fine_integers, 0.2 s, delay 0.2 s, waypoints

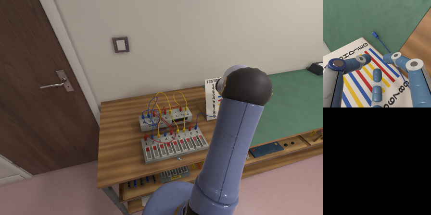R 466 -431 957, 8 -66 -75, 10 75 -65, 25, tips 0 -21 146, 18 10 146, -18 11 146. Base. Head -15 44. Camera 20 130 1509, 70 -19 -69, -26 -97 0
46599,-43097,95661,991,28405,-10678,2546,0,-2051,14605,1804,1040,14643,-1789,1071,14631,0,0,0,-2627,7647

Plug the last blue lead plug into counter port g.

47560,-51847,85661,-548,28095,-13556,2656,0,-2040,14528,1819,1087,14628,-1782,1067,14635,-6,-19,0,-2622,7649
